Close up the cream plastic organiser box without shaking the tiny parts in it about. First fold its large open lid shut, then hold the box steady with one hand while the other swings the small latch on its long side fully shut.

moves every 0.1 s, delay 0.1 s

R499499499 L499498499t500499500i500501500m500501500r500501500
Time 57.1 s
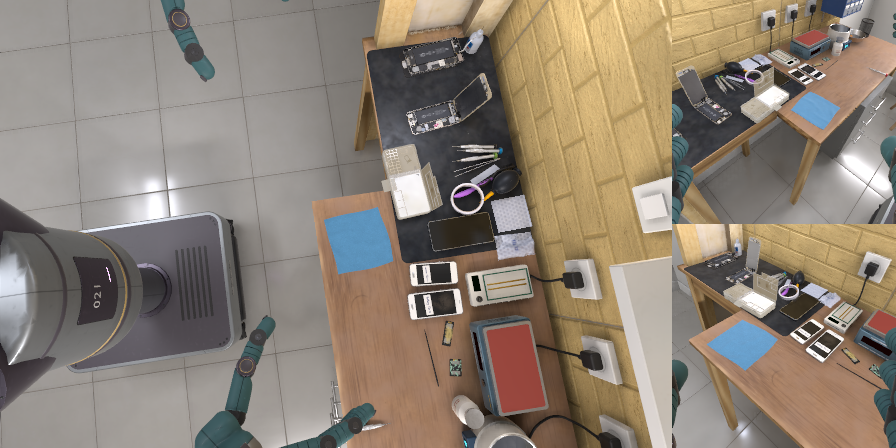C583 R488688203562546564575490434202t500381732i537616735m500616735r463616735e395543136 L458665364568546443438493422202t500620732i537383734m500383734r463383734e345544359

L505500496501501500500t500494500i500506500m500506500r500506500
L514502490503502500500t500488500i500512500m500512500r500512500
L525506482506504501500t500489500i500512500m500512500r500512500
L533509476508506501500t500490500i500511500m500511500r500511500
L539510472510507502500t500493500i500511500m500511500r500511500
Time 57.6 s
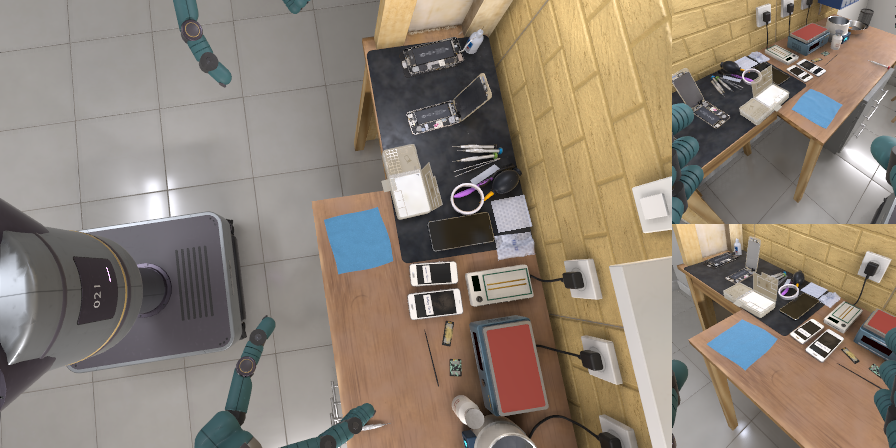C583 R488688203562546564575490434202t500381732i537616735m500616735r463616735e395543136 L468669358563551442433498425181t500607732i537398735m500398735r463398735e351546358

L542511472510506502500t500494500i500511500m500511500r500511500
R499498499 L542511471511506501500t500494500i500511500m500511500r500511500
L541512471511506501500t500493500i500511500m500511500r500511500
L541512471511506501500t500492500i500511500m500511500r500511500
L542513471511506501500t500491499i500511500m500511500r500511500
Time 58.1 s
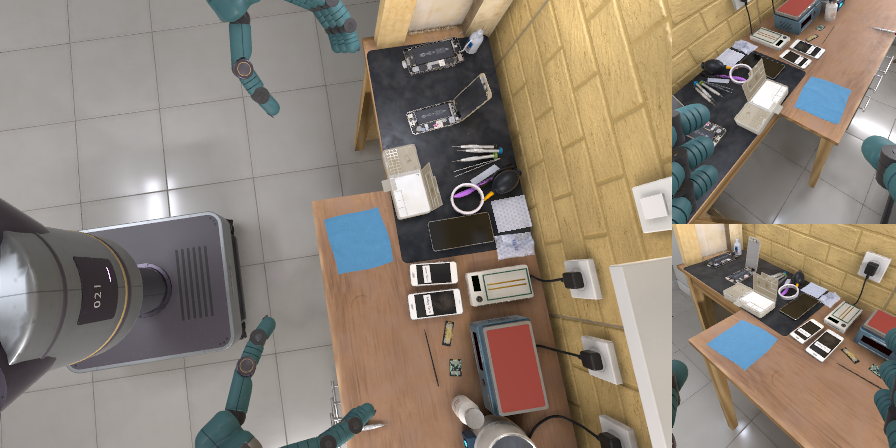C583 R488688203562546564575490434202t500381732i537616735m500616735r463616735e395543136 L490677343553563444424507436153t500597733i537415735m500415735r463415735e367550355

L542514471511506500500t500491499i500511500m500511500r500511500
L541514472511506500500t500491499i500505500m500505500r500505500
R499498500 L541515472510506500500t500490500i500505500m500505500r500505500
L541515472510506501500t500489500
L541517472511505501500t500500501i500501500m500501500r500501500
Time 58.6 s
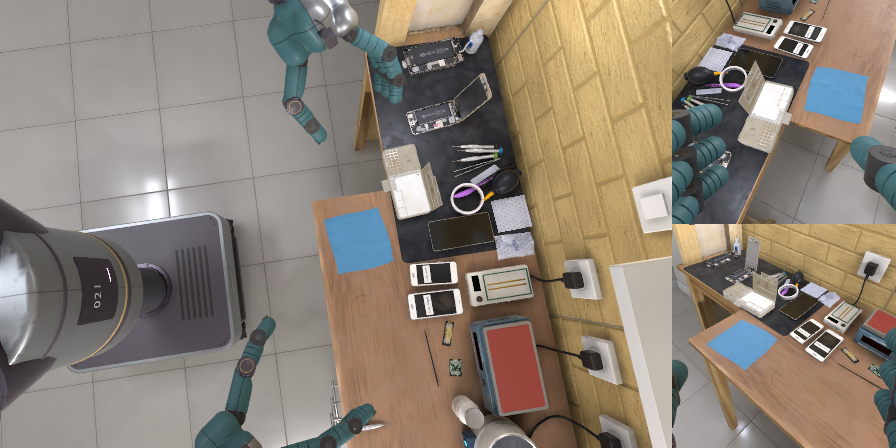C583 R488688203562546564575490434202t500381732i537616735m500616735r463616735e395543136 L515687327542575449414515451128t500582732i537426735m500426735r463426735e387558346

L541517472511505500500t500494500i500505500m500505500r500505500
L539519472511506500500t500498500i500501500m500501500r500501500
L539520473511506500500
L539522473511506499500t500490500i500503500m500503500r500503500
L538524474511506499500t500497500i500499500m500499500r500499500
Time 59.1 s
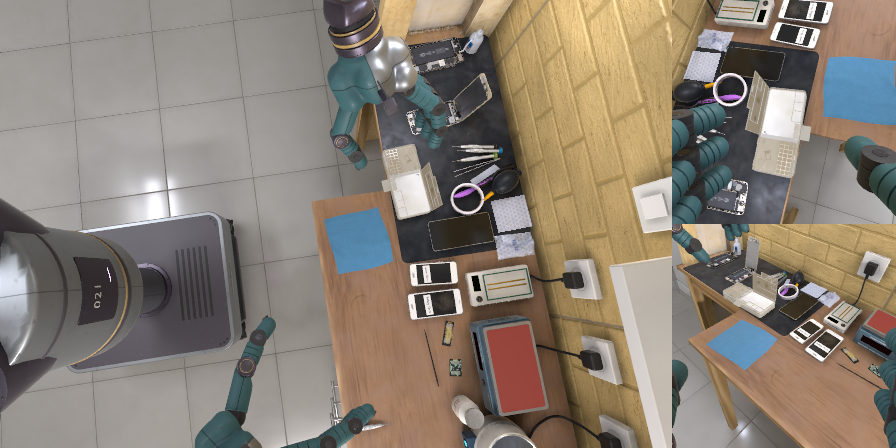C583 R488688203562546564575490434202t500381732i537616735m500616735r463616735e395543136 L537699312534584459408521467119t500576732i537428735m500428735r463428735e409570330

L536526476510505499500
L533526477510505499500
L526523482509504499500
L519517487506503499500i500499500m500499500r500499500
L510510494504502498500
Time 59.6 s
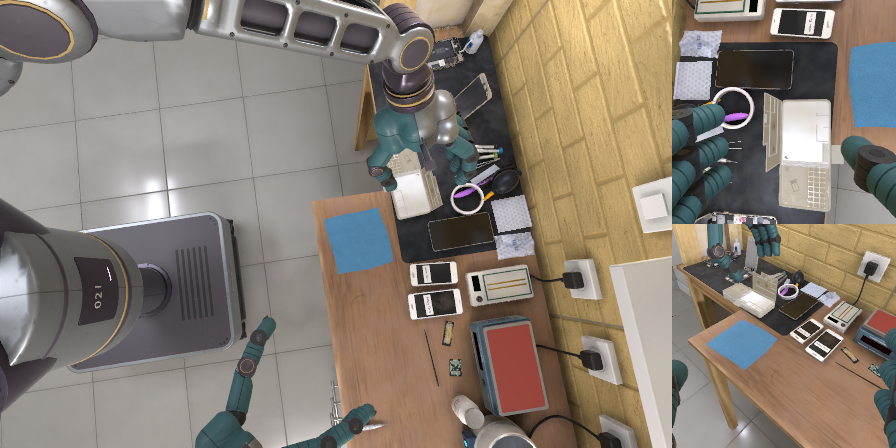C583 R488688202562546564575490434202t500381732i537616735m500616735r463616735e395543136 L552712302529590468405522479121t500576732i537427735m500427735r463427735e425587315

L503503499502500498500
hold
hold
L498499501
hold
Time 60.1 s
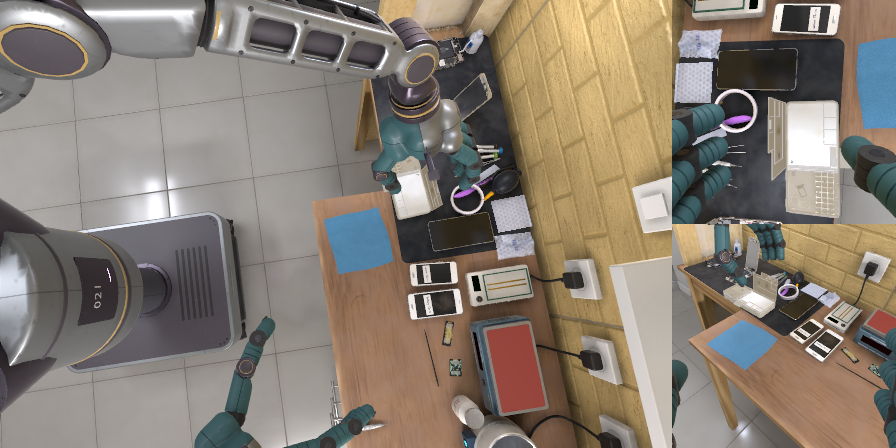C583 R488688202562546564575490434202t500381732i537616735m500616735r463616735e395543136 L552713302530590469405524479121t500576732i537427735m500427735r463427735e425587314

L499498501
L498496502
hold
hold
hold
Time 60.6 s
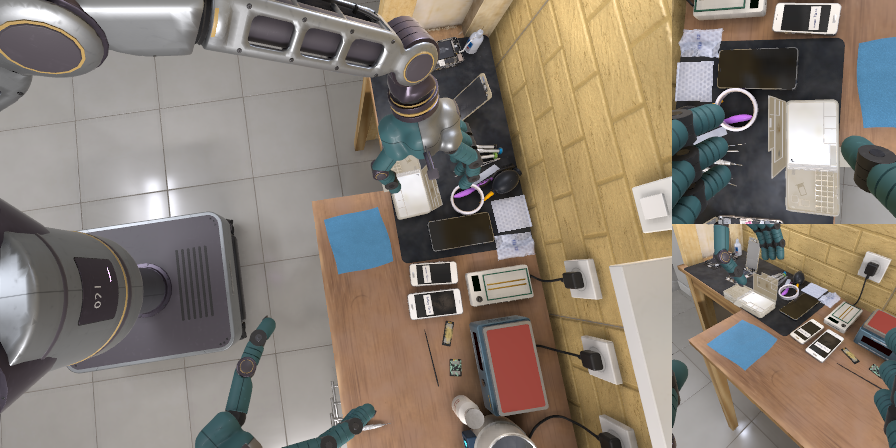C583 R488688202562546564575490435202t500381732i537616735m500616735r463616735e395543136 L552712303530590469405524478122t500576732i537427735m500427735r463427735e425587314

hold
L496508498
L493518496
L490527493499500501500e505513497
L487528492
L482522492
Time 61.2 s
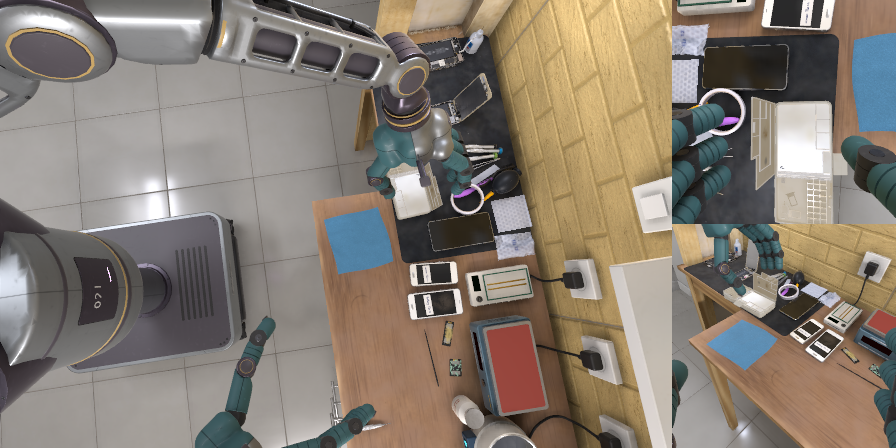C583 R488688202562546564575490434202t500381732i537616735m500616735r463616735e395543136 L549723300529590468405523478122t500576732i537427735m500427735r463427735e426590313

R499498502 L478513493500500501500
R502499510499501501500 L476503494
R507501520497502502500 L477498494499500503500
R512504533495502502500 L477498496499500505500
R516506540493503503500 L478501496499500506500
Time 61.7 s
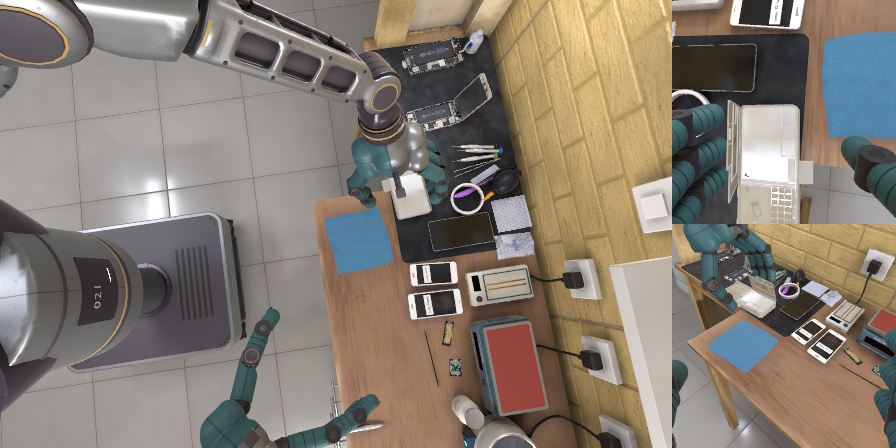C583 R491689210562549561574490434202t500381732i537616735m500616735r463616735e397542140 L537727296527591468405520478122t500576732i537426735m500427735r463427735e423583315

R519507545492504504500 L479505496499500506500
R520506546492504504500 L481508496498501505500
R519508547492504504500 L485511497498501505500
R520508546492504504500 L488513498499501505500
R522510545492504505500 L492511498499500504500
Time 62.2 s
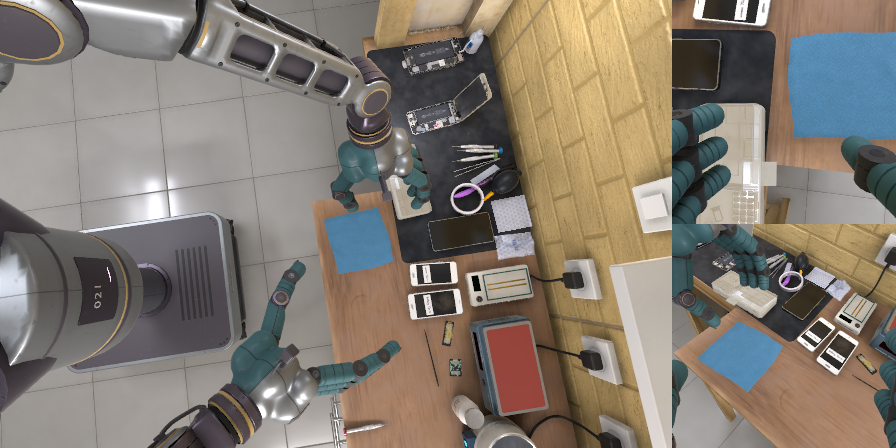C583 R504696236561563549570486430202t500381732i537616735m500616735r463616735e407541161 L527733294518592465403511478122t500576732i537426735m500427735r463427735e423584315

R523511543492504504500 L494508499500500503500
R522511539492504503500 L500499504
R520510535493504503500 L504491507501500501500
R521511533493504503500 L508488512502500501500
R523513532493504502500 L513490518503500501500
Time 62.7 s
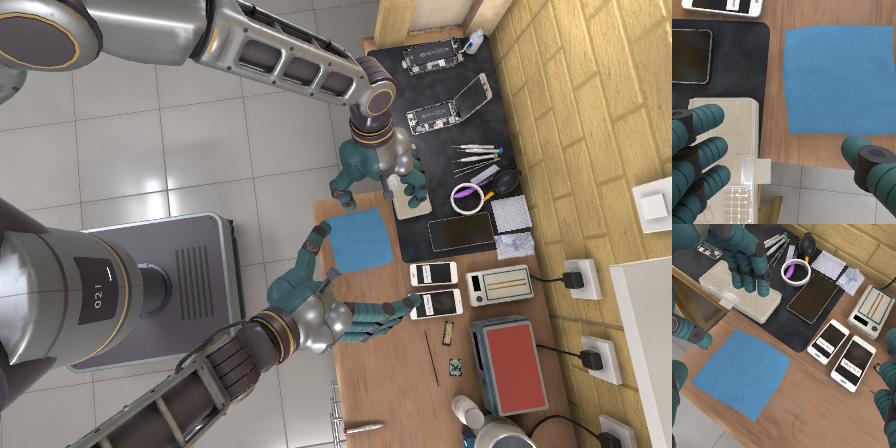C583 R516704256558573537568483428202t500381732i537616735m500616735r463616735e413544190 L529732298516593467403509477122t500576732i537426735m500427735r463426735e424585314

R525515533493504502500 L518493524503500500500
R528518533492504503500e504523580 L521497527503500500500
R530521531492504503500e506530575 L522500529504500500500
R531521527494504501500e510534559 L521503529504499500500
R528521521496503499500e512535543 L519504524504499499500
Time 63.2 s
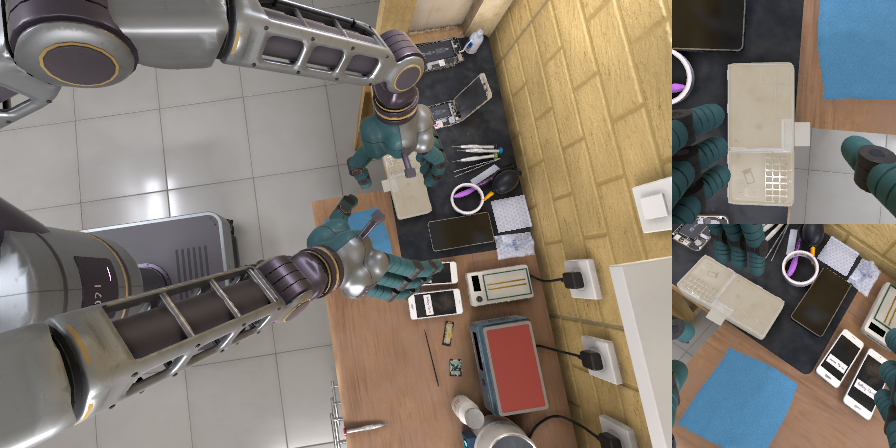C583 R530715271554580526565480427202t500381732i537616735m500616735r463616735e418556222 L540732312515595472403508478122t500576732i537426735m500427735r463426735e429598314

R521516513e512529528 L514505517
R513510507e509521517 L508505510503500499500
R506503502500500498500e506512510 L503502505
Re503508506
hold
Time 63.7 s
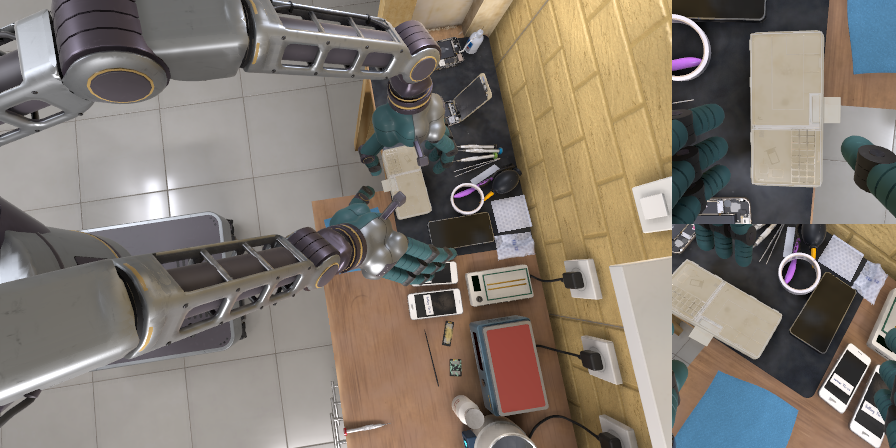C583 R537720275555580524564477427202t500381732i537616735m500616735r463616735e421563229 L544734318515596475403510478122t500576732i537426735m500427735r463426735e431606315

R499498499
R500498499
L499498499
R499498498 L499498498
R498497498 L500497496
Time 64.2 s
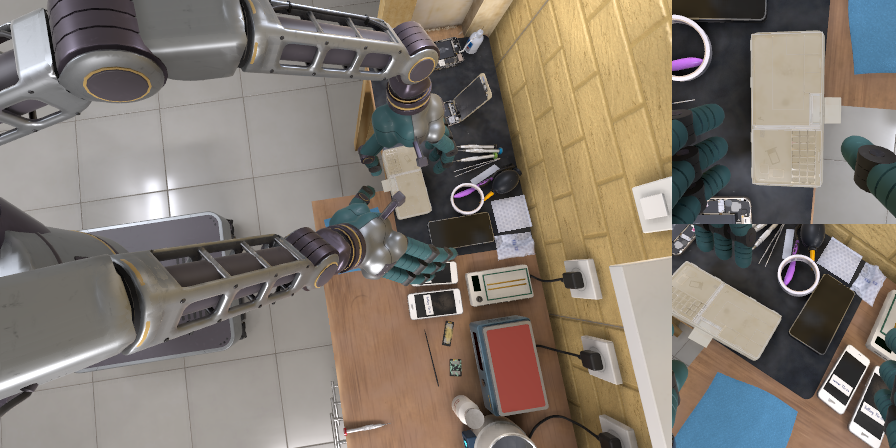C583 R537720275556580523564477426202t500381732i537616735m500616735r463616735e420563230 L544734318515596475403510478122t500576732i537426735m500427735r463426735e431605314

hold
R499498498 L499497498
hold
R499498499
Lt500499500i500501500m500501500r500502500
R501499501 L498502499t500493500i500507500m500507500r500507500
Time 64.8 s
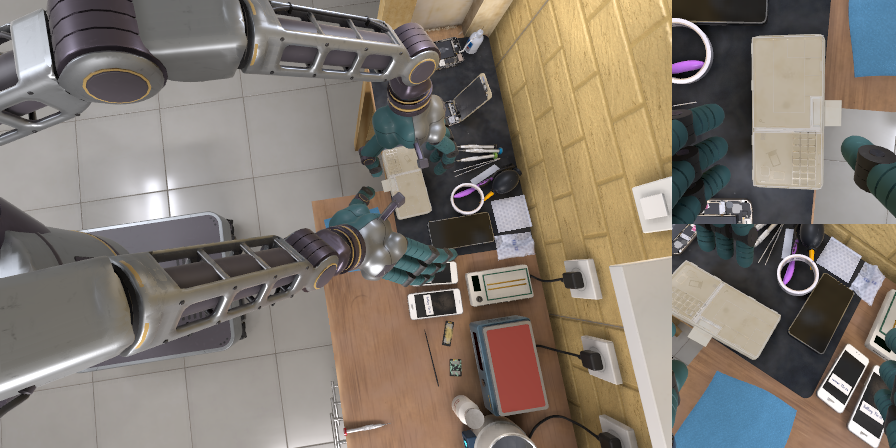C583 R537720275556580523564477426202t500381732i537616735m500616735r463616735e420563229 L545734317515596475403510478122t500576732i537426735m500427735r463426735e431605314

R504501503 L498507500500499499500t500497500i500502500m500502500r500502500
R506502504 L498510500t500495500i500503500m500503500r500502500
R507502505 L498509500t500500499i500501500m500501500r500501500
R506503505 L498507499t500496500i500505500m500505500r500505500
R506503505 L499505499t500496500
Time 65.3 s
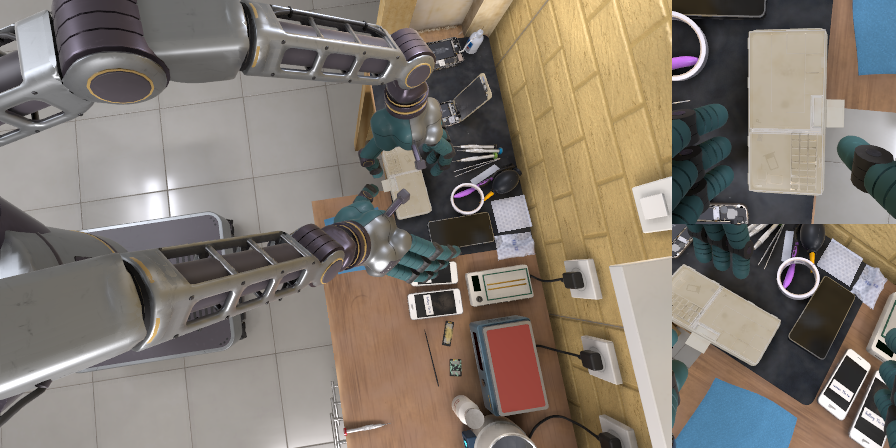C583 R540722277555580523564477426202t500381732i537616735m500616735r463616735e423567230 L544739318516595475403511477112t500572732i537431735m500432735r463431735e431608315

R506503505 L499504499t500495500i500505500m500505500r500505500
R507504505 L499504499t500494500i500505500m500505500r500505500
R507505504 L498502499t500490500i500510500m500510500r500510500
R506505504 L498501499t500488500i500512500m500512500r500512500
R505504504 Lt500488500i500512500m500512500r500512500
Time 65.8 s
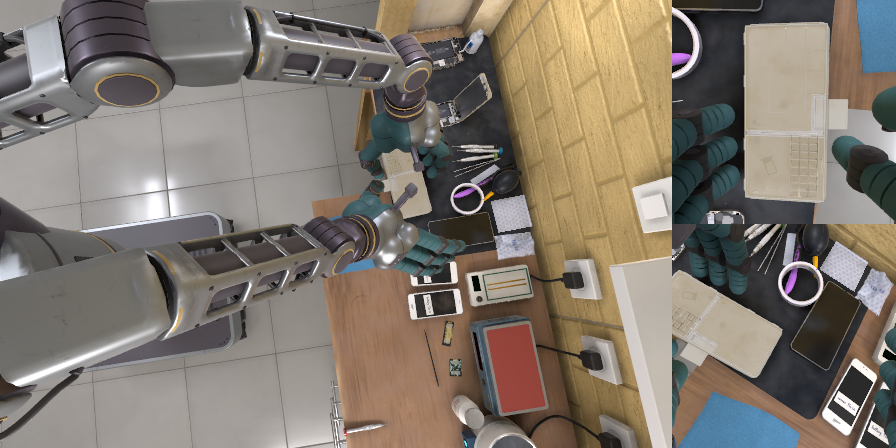C583 R544726280555580523564477426202t500381732i537616735m500616735r463616735e426572231 L544742318516595475403511477090t500561732i537443735m500443735r463443735e432609315

R504506503 Lt500488500i500510500m500510500r500510500
R504508502 L499498499t500492498i500502499m500504499r500503499
R503508502 Lt500482496i500505498m500508498r500507498
R502507501 Lt500474494i500508498m500513497r500511497
R501507501 Lr500512498
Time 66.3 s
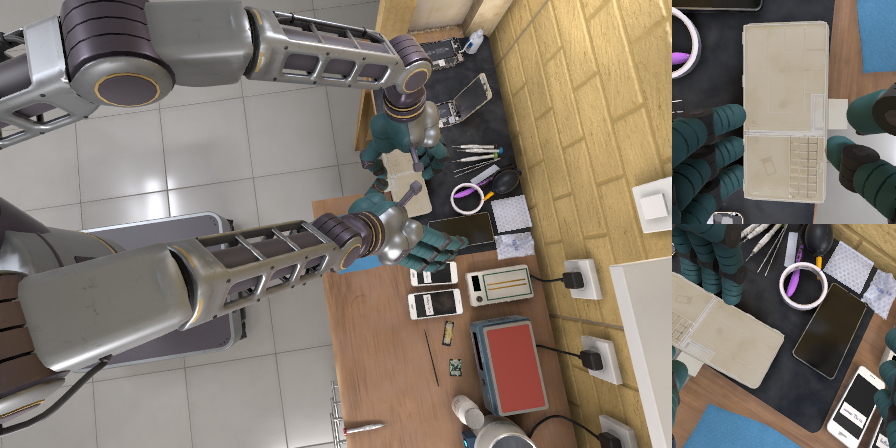C583 R546730282555580523564477426202t500381732i537616735m500616735r463616735e428577232 L544742318516595475403511477083t500556732i537449734m500445735r463446734e432609315

R500509500500499500500 Lt500474494i500512498m500517497r500516497
R499510499 L499499499
R499510499 L499500499
R499510499 Li500509499
R500509499
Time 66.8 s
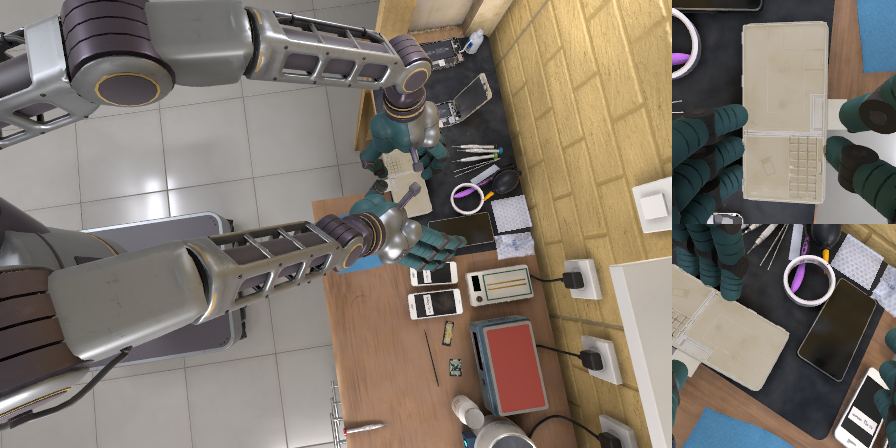C583 R546736283555580524565477427202t500381732i537616735m500616735r463616735e430581234 L544742318517595475403511477082t500556731i537451733m500446734r463447734e432610315

R501508499 L498500499
R502506500501501500500
R504503500500502499500 L497500498
R505500500500502499500 L495501498501501501500
R505498501500503498500e497511517 L493501497500502501500
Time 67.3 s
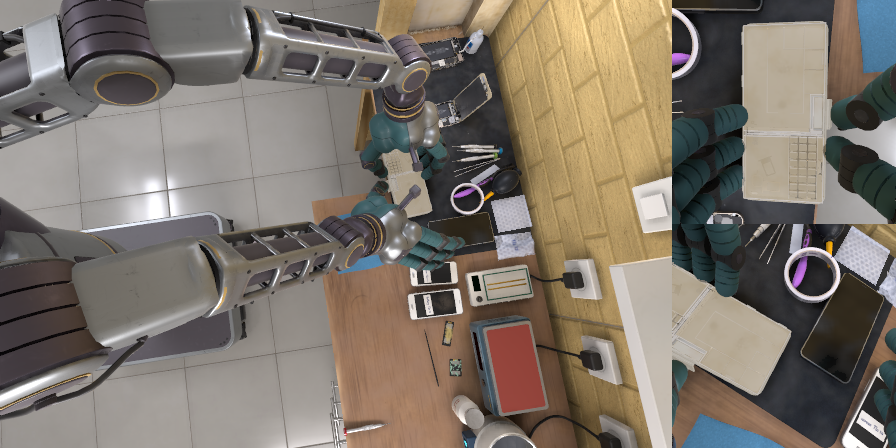C583 R548740283555580523564477426202t500380732i537616735m500616735r463616735e431585235 L544742318517595475403511477082t500556731i537451734m500445735r463446734e432609315

R507498501500504498500e495512522 L491501496500503501500
R509498504500505497500t500503501e494514523 L489502496
R511499504500506497500t500504502e495517523 L488502494501503502500i500511499m500521497r500518498
R513499504500507497500t500507503 L486503493501504502500t500477495m500519497r500518498
R514500504501508497500t500508504 L486503492501505503500
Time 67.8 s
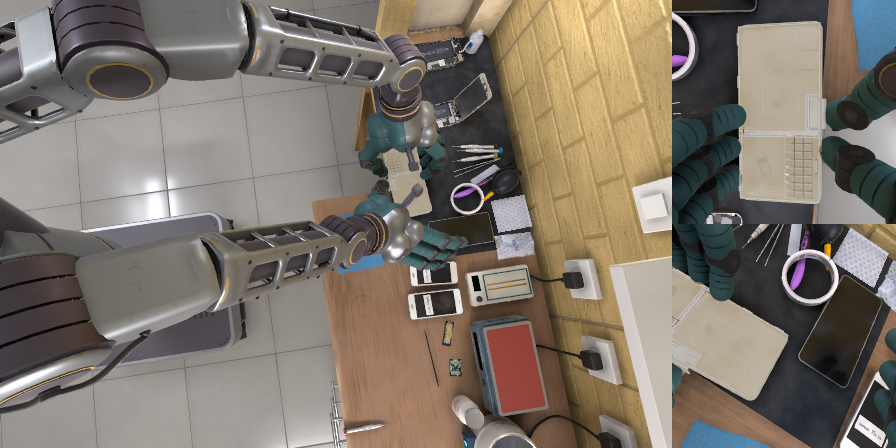C583 R550740283555580523564476427202t500374729i537616735m500616735r463616735e432586235 L543742318519595475403514480082t500550731i537448734m500440736r463441735e430606316

R514500505t500511505 L486504492
R513501505t500513506 L487504491500504504500
Rt500516507 L487504491
R507500503t500518508 L488504492500503504500
R503500502t500520508 L490503492
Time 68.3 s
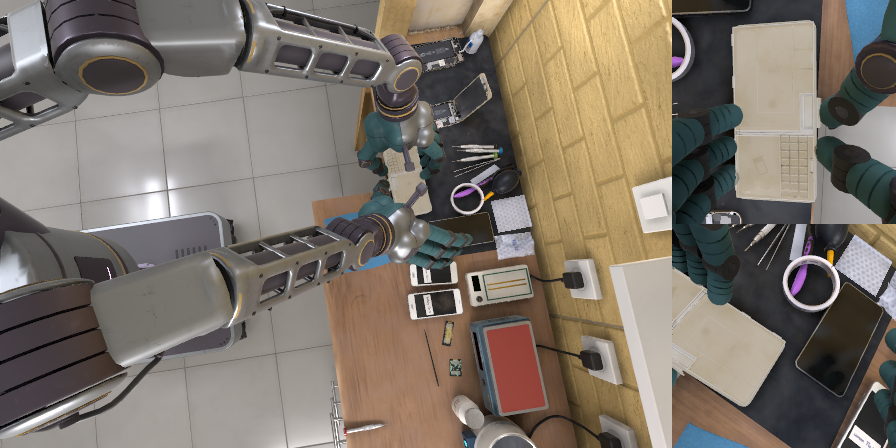C583 R551740283554580525567476430202t500372728i537616735m500616735r463616735e434586231 L542742318519595475403514481082t500547731i537445735m500437736r463438736e430605317

R500500501502512497500t500521509 L492503493500502504500
R498499500501510498500t500521508 L495503494500501504500
R498499498501508499500t500519507 L496502495
R498499497501506500500t500517506 L498502496501500503500
R496497496500504500500 L498502497
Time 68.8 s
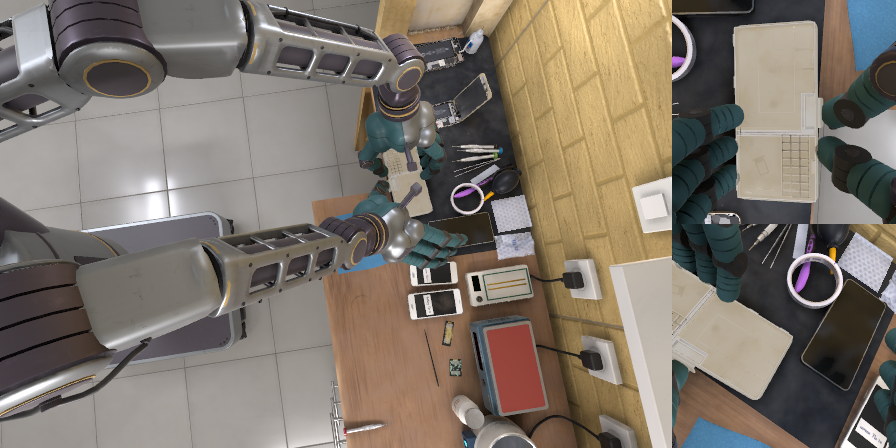C583 R548740284555580525566478428202t500383733i537616735m500616735r463616735e432585234 L543742317518595474403513479082t500549731i537447734m500439735r463441736e431607316

R494495495500502499500t500512504 L498502499501500502500t500479495i500512498m500521497r500519497
R489492495500502499500t500507502
R485490495t500502500
R488491497t500491497
Rt500488496 L497502498
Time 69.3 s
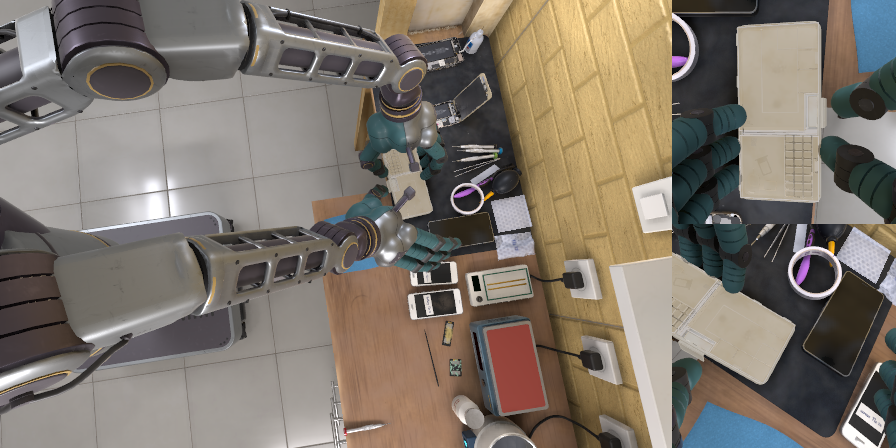C583 R543737282555580525565478427195t500394736i537616735m500616735r463616735e427579238 L543742317518595474403512479082t500551731i537449734m500441735r463443735e431607316

Rt500489496
Rt500493497
R499498498
hold
R498498499
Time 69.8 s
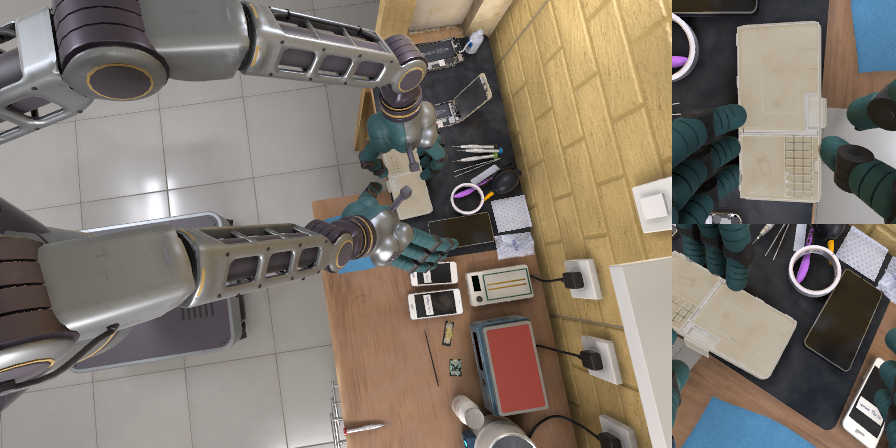C583 R543737281555580524564478427202t500381732i537616735m500616735r463616735e426579239 L543742317518595474403512479082t500551731i537450734m500441735r463443735e431607316

R498498499
R498498499
hold
hold
R504502501
R509506503
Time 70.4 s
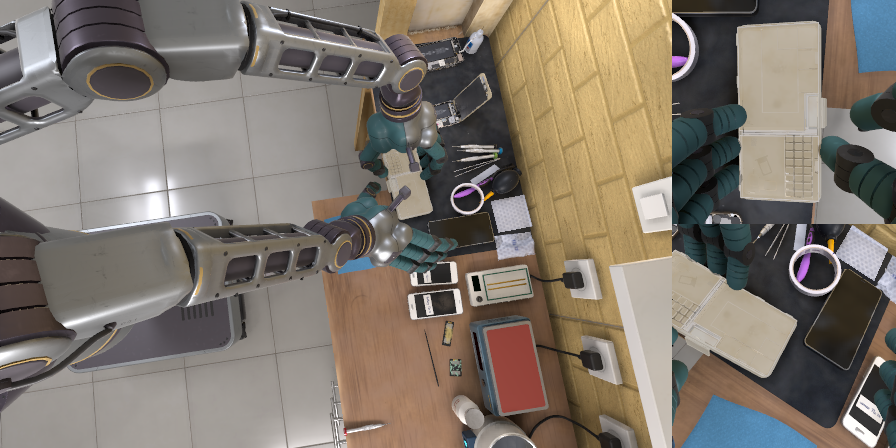C583 R543737282555580524564478427202t500381732i537616735m500616735r463616735e427580239 L543742317518595474403512479082t500551731i537450734m500441735r463443735e431607316

R511508504
R511507504
R509503503 L496502498501501502500
R507501502500501499500 L494502498501502502500
R507499501500503498500 L492503497
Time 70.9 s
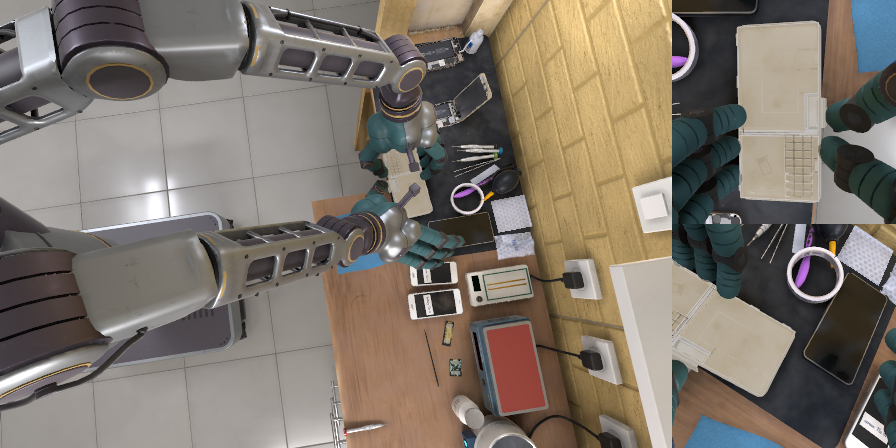C583 R548741284555580523564477427202t500379731i537616735m500616735r463616735e431586236 L543742317518595474403513479082t500551731i537449734m500441735r463442735e431607316

R507499502501505497500 L490503496501503502500
R510500503501506497500 L487504494501504502500
R513500505500507497500t500504503 L485504493500505503500t500480494i500514498m500522496r500520496
R516500505500508497500t500506503 L484505491500506503500
R517500506501509496500t500510505 L483505491500506503500
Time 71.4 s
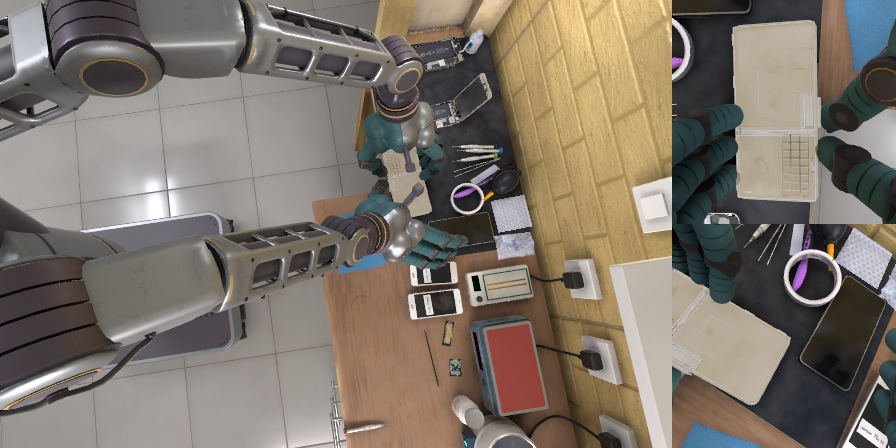C583 R551741284555580523566476428202t500371728i537616735m500616735r463616735e433587234 L542742317518595474403514482082t500547730i537445734m500436735r463439735e430605317

R518501506t500514506 L482505489500506504500
R518501506t500518508 L481505489500507504500t500484496r500524497
R516502506t500522510
R512502505t500525511 L482506489500505505500
R505503506t500531513 L485506490
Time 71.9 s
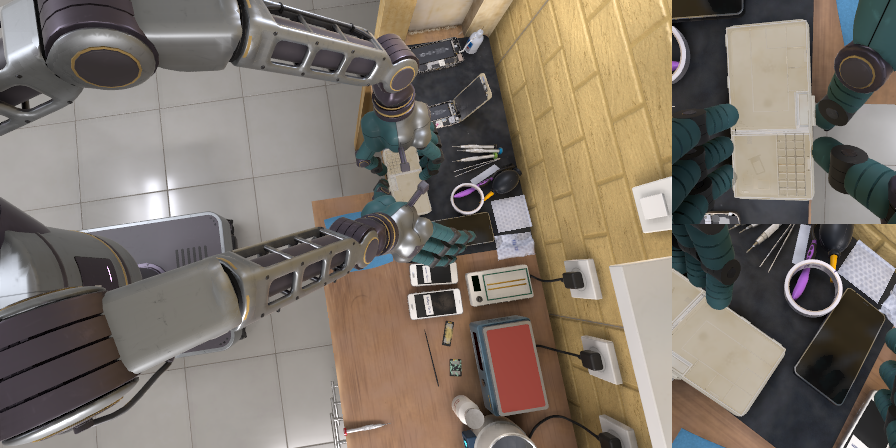C583 R554741284554580525569474433202t500364724i537616735m500616735r463616735e436588228 L541742317519595474403515484082t500543730i537441735m500433735r463436735e429603318

R500502506t500536515 L487505491500503505500
R497501504503516498500t500536514 L490505492500502505500
R498500499502514498500t500533512 L492504492500502504500
R499500497502511499500t500530510 L495503494501502503500
R499498496501509500500t500526508 L496503496501501503500
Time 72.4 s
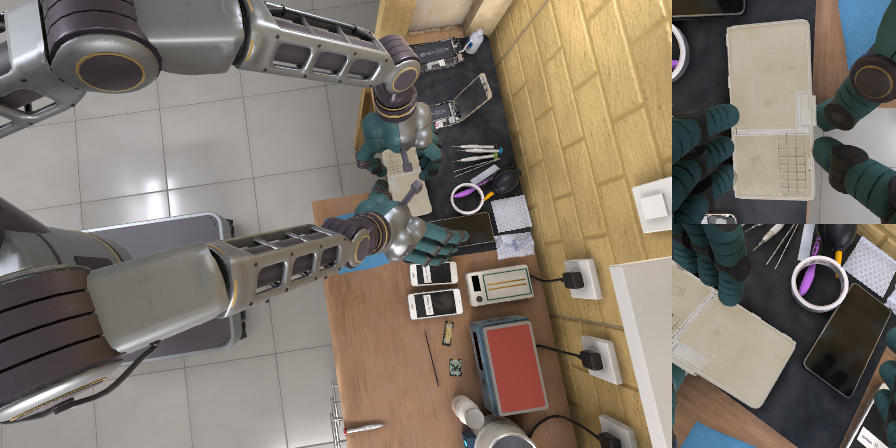C583 R549741285554580526568476430202t500382733i537616735m500616735r463616735e433586234 L541742317518595474403513481082t500545730i537443735m500435735r463437736e430605317

R498497495501507500500 L496503498
R494494494501505499500t500518505 L495503500
R490490493t500514504 L495504500501502502500t500481495i500515498m500523497r500520497
R487488494500504499500t500506501
R490492497t500498499
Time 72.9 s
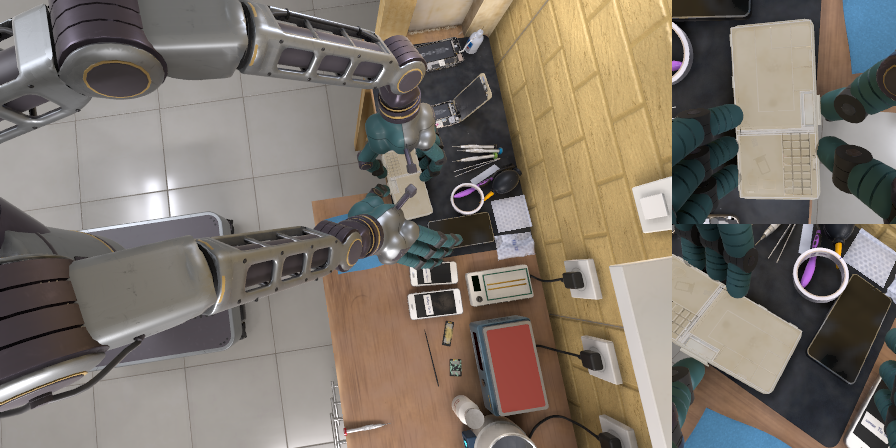C583 R544738283555580525566478428187t500402739i537616735m500616735r463616735e428581238 L542742316517595474403512481082t500549731i537446734m500439735r463442735e431606316

Rt500485495
Rt500481494 L495504499
R500498499t500484495
R499497499 L495503499
R496494498e504499493 L497501499500500501500
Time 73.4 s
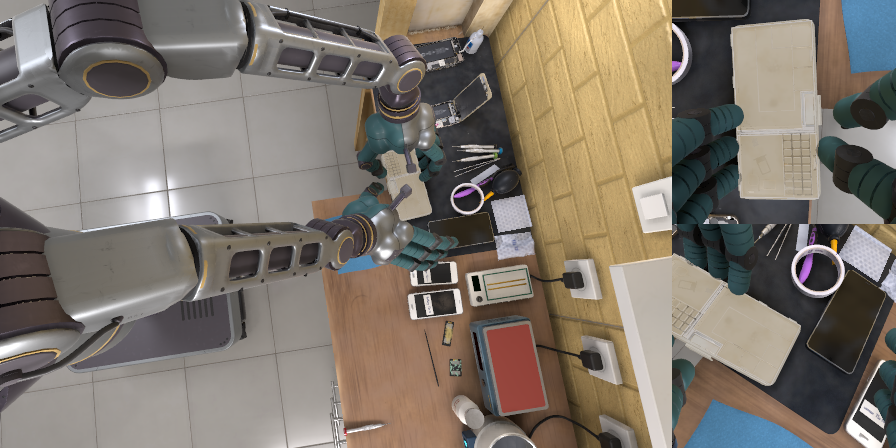C583 R543738283555580524564477427202t500384733i537616735m500616735r463616735e426581241 L542742316517595474403512481082t500549731i537446734m500439735r463442735e431606316

R493491497t500498499e501495493 L498499499500500500500t500484496i500510499m500515498r500513498
R490486495e498491495 L498499499t500494499i500503500m500505500r500504500
R487484495e495488496 Lt500499500i500498500m500499500r500499500
R485480493e493485495 L498499499501500500500t500501500i500497500m500498500r500498500
R483479492e492483493 L499499499t500501500i500497500m500498500r500498500
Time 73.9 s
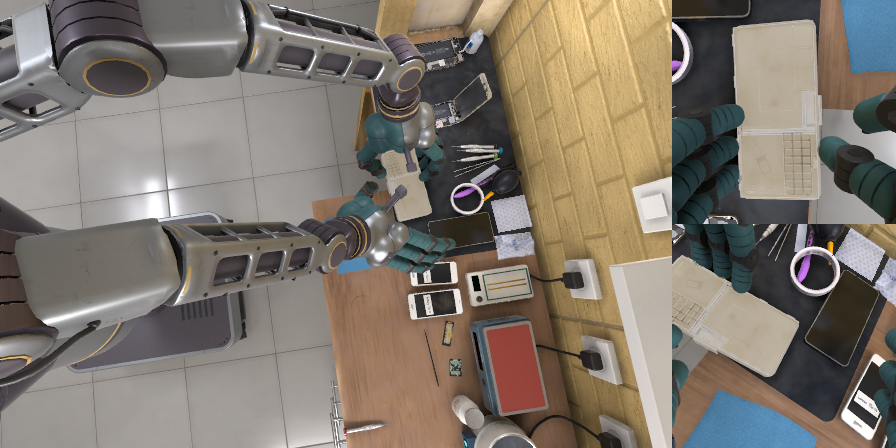C583 R538731280556580524564477427202t500381732i537616735m500616735r463616735e422573240 L542742316517595473403512480085t500551731i537446734m500437736r463440735e430606317

R483477491e492481491 L499497499t500502500i500496500m500498500r500498500
R483477491e492480489 L499495499t500508500i500493500m500495499r500495499
R482477490e492481489 L499489499500500499500t500519500i500486500m500490499r500490499
R482478489e491481488 L498482499499500498500t500522501i500484500m500486499r500486499e499493498
R481477490e491481487 L497474499499499498500t500522501i500483501m500483500r500484500e496485499
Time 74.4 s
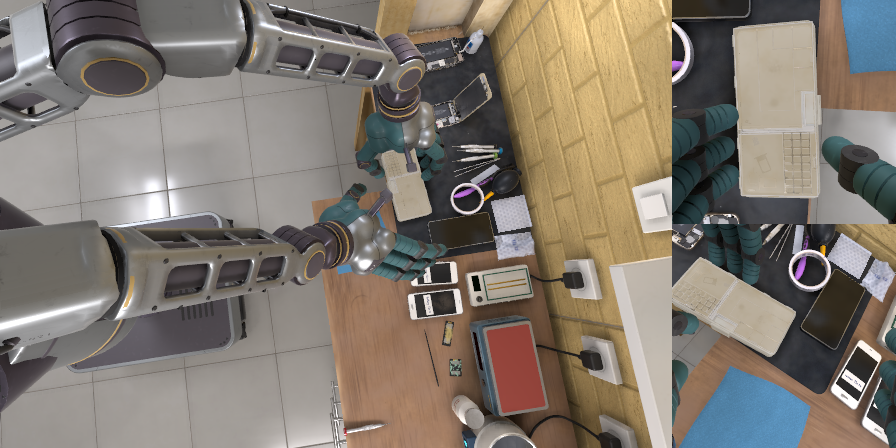C583 R529719275556579524564477427202t500381732i537616735m500616735r463616735e413560238 L542738316518595473403513480110t500566731i537433734m500428735r463430735e430602316

R482477489e491481485 L496468500499499498500t500517501i500486500m500486500r500486500
R483478489e492482485 L494461501499499497500i500492500m500492500r500492500
R484481490e493484485 L490457502498499497500m500499500r500499500
R486483492e495487486 L487454503498499496500m500502500
R488485493e497490487 L483456505498499497500m500504500
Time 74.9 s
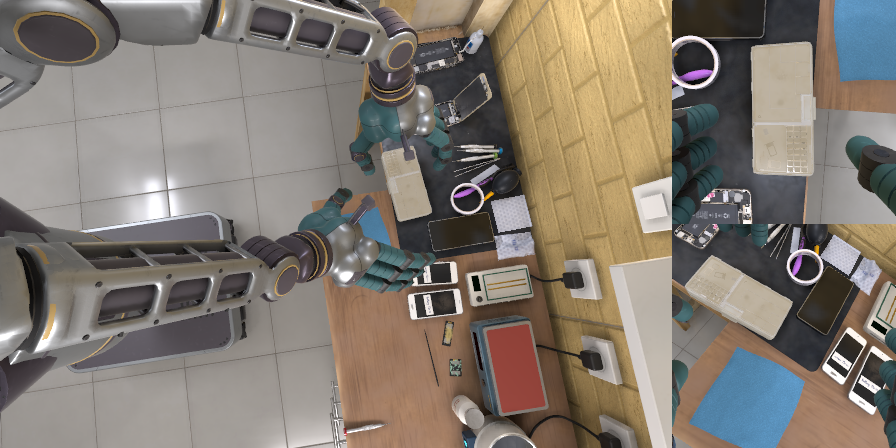C583 R521709271556579524564477427202t500381732i537616735m500616735r463616735e405550233 L538718318525592471404519477138t500582732i537420735m500416735r463418735e421582320

R491489493e499493489 L484464505498499498500m500504500
R494492495e501497492 L488475504498499499500
R497496497e503500494 L493489501
Re504502496 L498496500
hold
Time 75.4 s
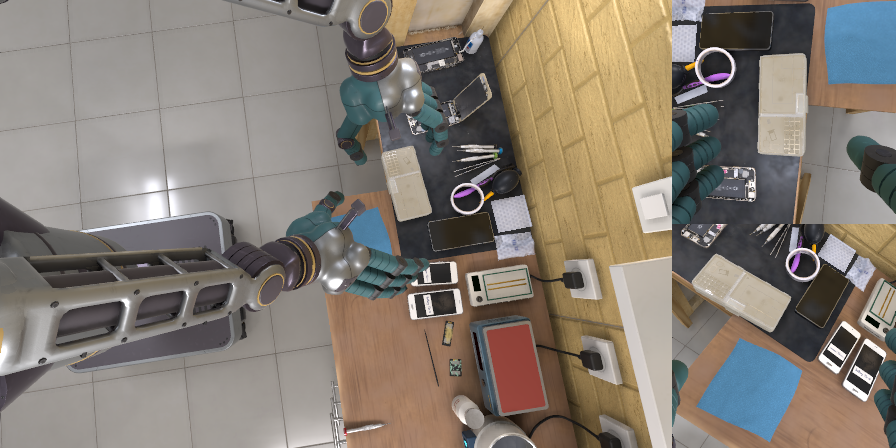C583 R518706269556580524564477427202t500381732i537616735m500616735r463616735e403547230 L533707319529591470406522475135t500583732i537420735m500419735r463419735e414572322

hold
hold
hold
L498498499
L498498500
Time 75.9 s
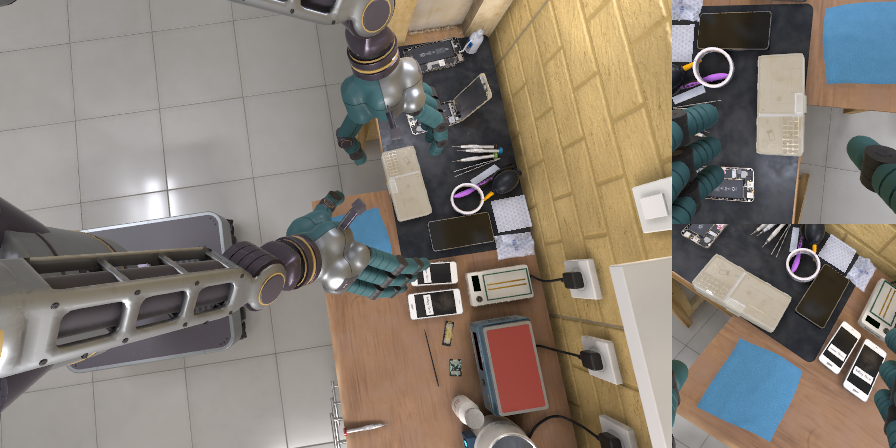C583 R518706269555580524564477427202t500381732i537616735m500616735r463616735e403546230 L533708319528591470405521476135t500583732i537420735m500419735r463419735e414572322

hold
hold
hold
hold
hold
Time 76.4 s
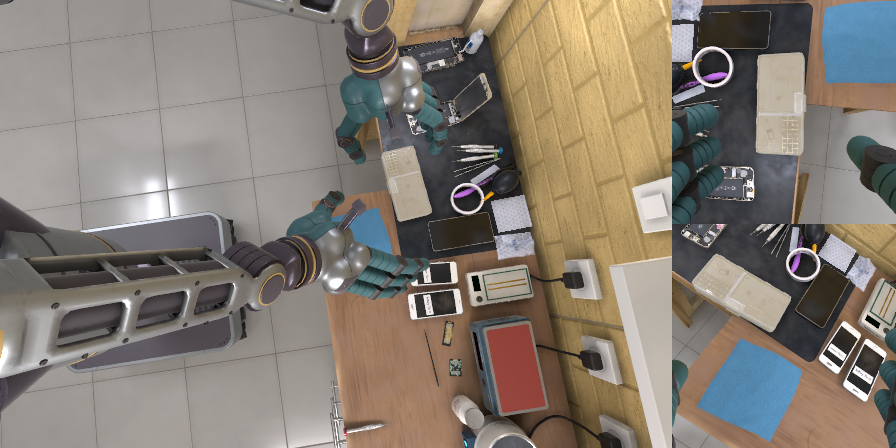C583 R518706269555580524564477427202t500381732i537616735m500616735r463616735e403546230 L533708320528591470405521476135t500583732i537420735m500419735r463419735e414572323

hold
hold
hold
hold
hold
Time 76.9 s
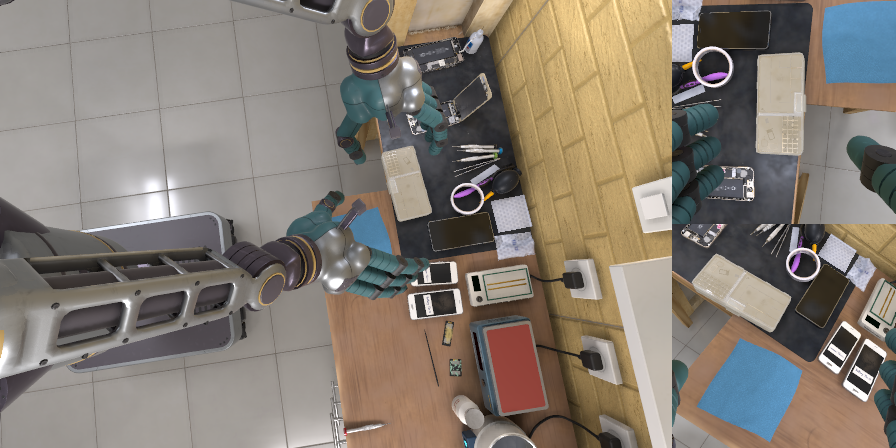C583 R518706269555580524564477427202t500381732i537616735m500616735r463616735e403546230 L533708320528591470405521476135t500583732i537420735m500419735r463419735e414572323

done
